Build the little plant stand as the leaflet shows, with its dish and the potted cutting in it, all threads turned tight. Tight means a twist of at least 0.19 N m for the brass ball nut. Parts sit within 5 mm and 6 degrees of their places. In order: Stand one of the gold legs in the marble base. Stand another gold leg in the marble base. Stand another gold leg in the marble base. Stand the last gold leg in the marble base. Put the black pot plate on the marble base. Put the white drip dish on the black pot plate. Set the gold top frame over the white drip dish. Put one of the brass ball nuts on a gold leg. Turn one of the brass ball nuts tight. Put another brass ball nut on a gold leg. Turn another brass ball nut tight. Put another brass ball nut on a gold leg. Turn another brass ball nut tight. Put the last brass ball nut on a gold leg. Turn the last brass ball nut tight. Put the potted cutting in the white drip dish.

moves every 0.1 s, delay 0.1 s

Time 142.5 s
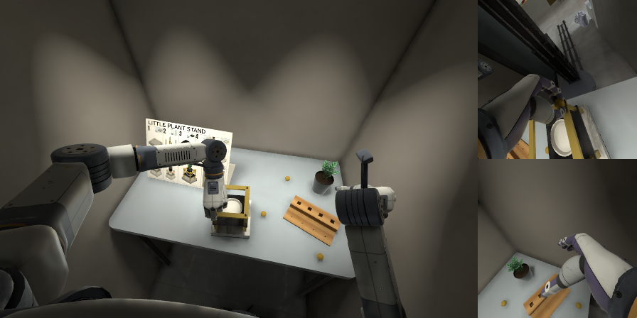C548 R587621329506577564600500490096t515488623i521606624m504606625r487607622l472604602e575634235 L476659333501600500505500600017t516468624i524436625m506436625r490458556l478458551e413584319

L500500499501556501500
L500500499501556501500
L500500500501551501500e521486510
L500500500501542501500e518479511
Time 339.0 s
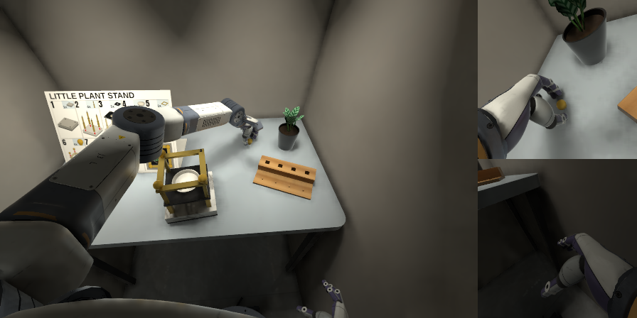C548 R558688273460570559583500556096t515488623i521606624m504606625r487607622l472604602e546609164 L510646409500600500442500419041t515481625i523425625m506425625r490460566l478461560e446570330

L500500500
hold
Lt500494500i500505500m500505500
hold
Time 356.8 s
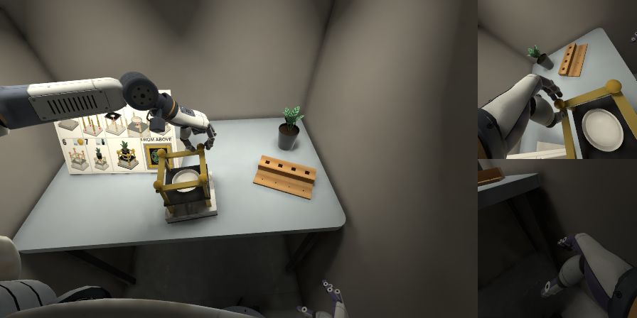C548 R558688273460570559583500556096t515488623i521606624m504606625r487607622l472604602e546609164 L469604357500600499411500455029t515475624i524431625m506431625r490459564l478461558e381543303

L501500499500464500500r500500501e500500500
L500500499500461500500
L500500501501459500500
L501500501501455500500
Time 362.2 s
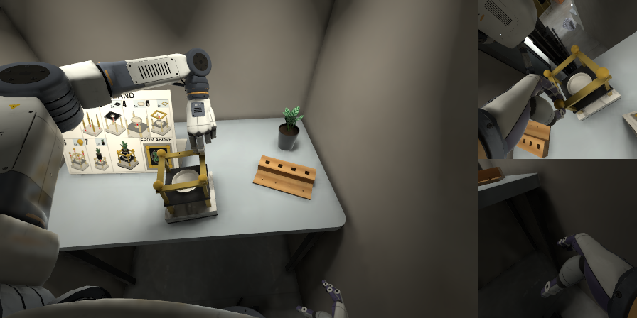C548 R558689273460570559583500556096t515488623i521606624m504606625r487607622l472604602e546609164 L469604357501600500500500600018t515470624i524438625m506437625r490457556l478458551e416545327

hold
Lt499486496i499507498m500507497
Lt499488496i499506498
Lt499489497i499505499m500506498
L501500499500498500500t500495499i500502499m500503499
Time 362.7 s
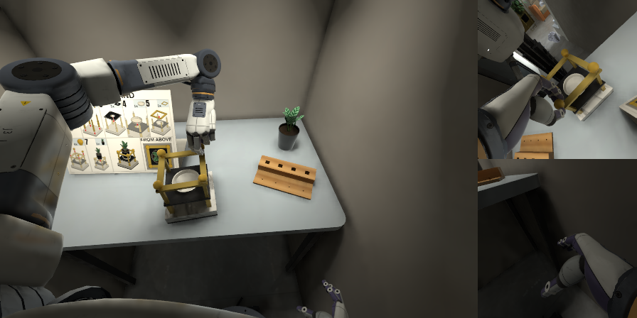C548 R558688273460570559583500556096t515488623i521606624m504606625r487607622l472604602e546609164 L469604357500600500509500600017t515469624i524438625m506437625r490457556l478458551e419545328

L501500499500494500500t500501500i500499500m500499500
L501500500500483500500t500502500i500497500m500497500
L500500500500471500500t500504500i500496500m500495500
L499500500500460500500i500497500e471500488
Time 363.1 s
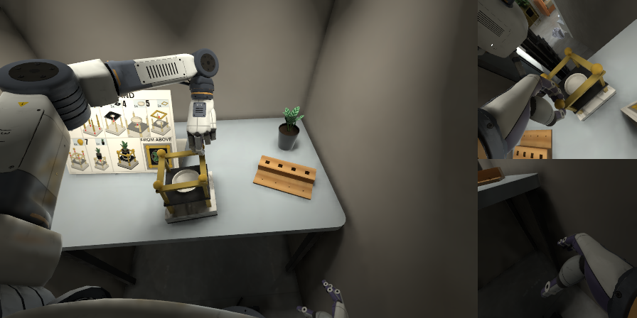C548 R558688273460570559583500556096t515488623i521606624m504606625r487607622l472604602e546609164 L470604357500600500491500600022t515472624i524435625m506434625r490457556l478458551e414546326

L498500499500452500500t500502500i500496500m500498500r500501501l500501501
L498500500500447499500t500501500r500501502e458497478
L499500499500445499500t500501500r500502506l501502505
L499499499500446500500r500501504l501501504
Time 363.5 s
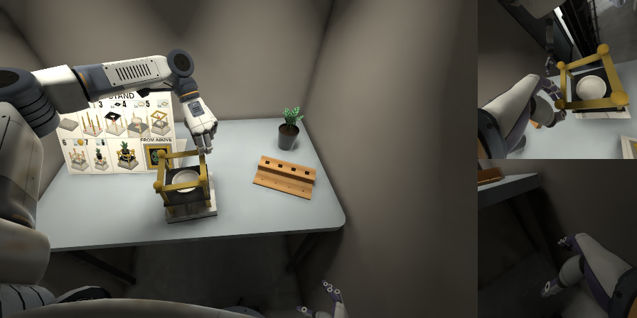C548 R558688273460570559583500556096t515488623i521606624m504606625r487607622l472604602e546609164 L469604357499600500435500576028t515474624i524432625m506431625r490458557l478459551e403545321

L500499499501445500500m500499500l501502504e461494470
L499500500501447499500r500502503l501501503
L500500499501451499500e474487474
L500500499501456499500r500501503l500500502e483481479
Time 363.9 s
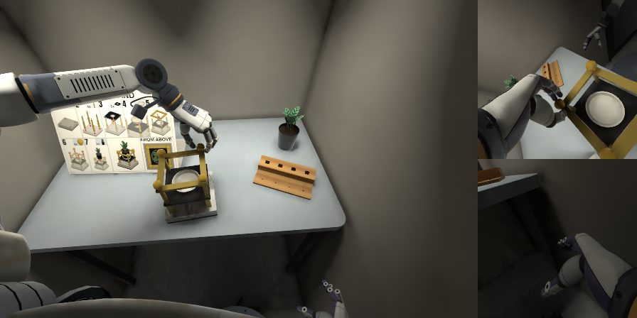C548 R558688273460570559583500556096t515488623i521606624m504606625r487607622l472604602e546609164 L469604357499600500400499509029t515475624i524431625m506431625r490460562l479461557e387543309

L501499499501462499500
L500500499500465500500l500500501
L500500499500467500500r500499501l500500501e498491495
L500500500500466500500r500499501e498499498
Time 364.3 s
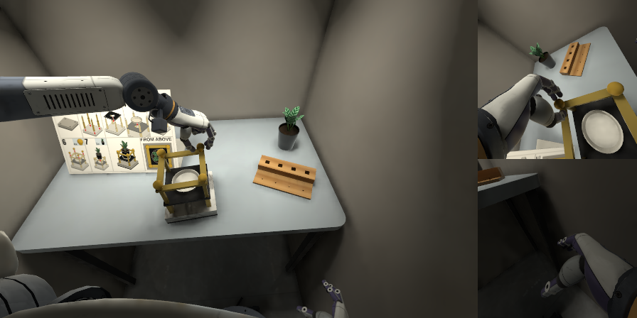C548 R558688273460570559583500556096t515488623i521606624m504606625r487607622l472604602e546609164 L469604357499600500412499452029t515475624i524431625m506430625r490461565l479461559e382536302

L500500500500465500500r500499501
L501500500501464500500
L501500501501460500500
L501500501500455500500e522492520
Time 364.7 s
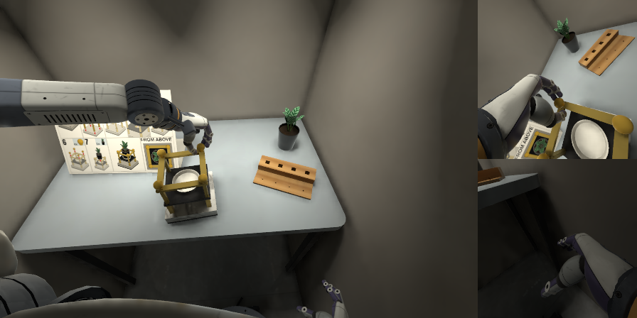C548 R558688273460570559583500556096t515488623i521606624m504606625r487607622l472604602e546609164 L469604357500600500453500412029t515475624i524431625m506430625r490460566l478461559e384535304

L501500501500451500500
L501499501500447501500e540489531
L501500500500445501500
L501500500500446501500e548493529
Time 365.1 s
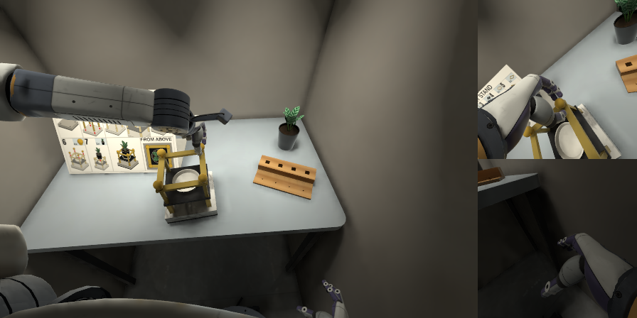C548 R558688273460570559583500556096t515488623i521606624m504606625r487607622l472604602e546609164 L469604357501600500523500403029t515475624i524431625m506430625r490460566l478461559e399532316

L501500500500451501500
L501500500499459501500
L500501499499473501500
L500501499499488501500
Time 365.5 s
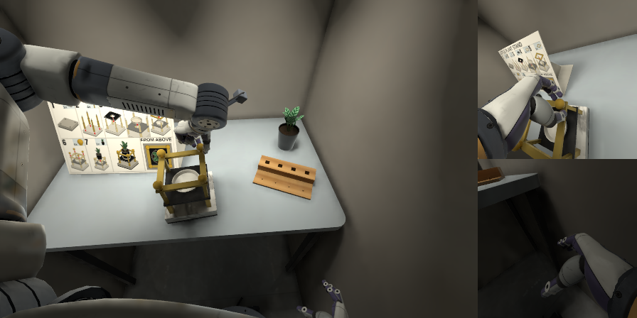C548 R558689273460570559583500556096t515488623i521606624m504606625r487607622l472604602e546609164 L470604357500600501578500437029t515475624i524431625m506430625r490460566l478461559e412532323

hold
hold
L499500501t500497500i500505500m500504500
hold
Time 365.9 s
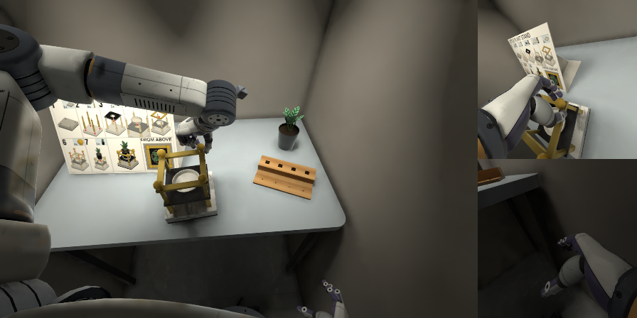C548 R558688273460570559583500556096t515488623i521606624m504606625r487607622l472604602e546609164 L470604357500600500581500441028t515474624i524432625m506431625r490460566l478461559e413532324

Lt500497500i500505500m500504500
L500500500500501500500t500497500m500504500
L500500500500509500500
L500500500500520500500t500496499i499503499e487495493
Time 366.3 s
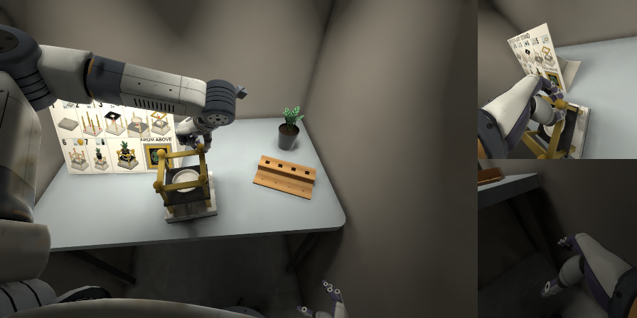C548 R558689273460570559583500556096t515488623i521606624m504606625r487607622l472604602e546609164 L470604357500600500578500437021t515471624i524436626m506436625r490460566l478461559e412532323

L499500500500534500500t501486496i498509497m500506497r500500498l501499498
L499500500500546499500t502477492i498512496m499510495r500500497
L499500499500552499500r500500497l501499497e454503473
L499499499500553500500i498512496m500509496r500500497
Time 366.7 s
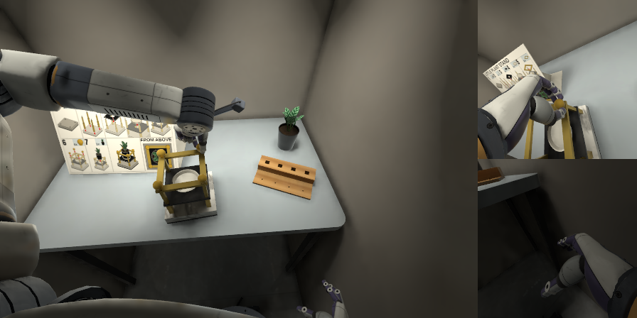C548 R558689273460570559583500556096t515488623i521606624m504606625r487607622l472604602e546609164 L469604357500600499537500407016t516469623i524438625m506438624r490460564l479461557e403532319

L499499499500554500500t500480493i498511497m500509497r500500497l500500498e457508468
L499499500500553499500t500482494i498510497m500508497r500500497l500500498
L499499500500546499500t500485495i499509497m500507497r500500497l500500498e474502476
L499499500500540499500t500487496i499508498m500506498r500499497l500499498
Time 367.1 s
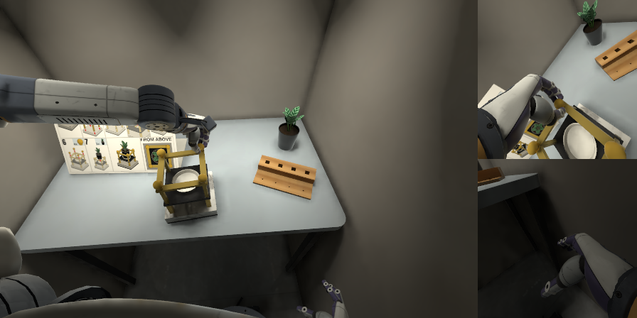C548 R558688273460570559583500556096t515488623i521606624m504606625r487607622l472604602e546609164 L469604357499600499456499410016t516469624i524438625m506438624r490460560l479460554e384534304

L500500501500537499500t499489497i499507498m500505498l500499498
L500500501500535499500t499490497r500499498l500499498
L499499501500534499500t499490497i499505498m500504498r500499498l500499498e496513499
L500499501500535499500t499492498i499505499m500503499e499524504
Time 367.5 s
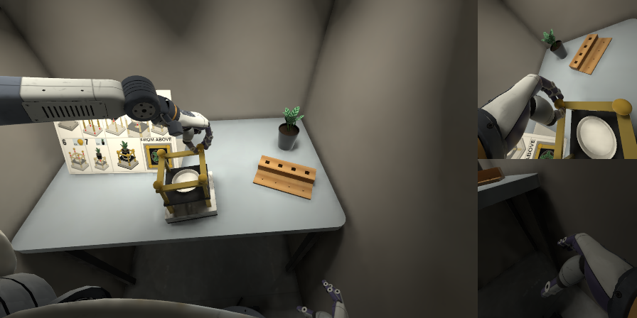C548 R558688273460570559583500556096t515488623i521606624m504606625r487607622l472604602e546609164 L469604357499600500420499439017t516470624i524438625m506437625r490459557l478459552e382535302

L500499501500538499500r499499499e503532509
L500499501500542499500i499505499r499498499e507534513
L500500501500545500500t499492498
L500500501499549500500t499493498i499504498m500503499
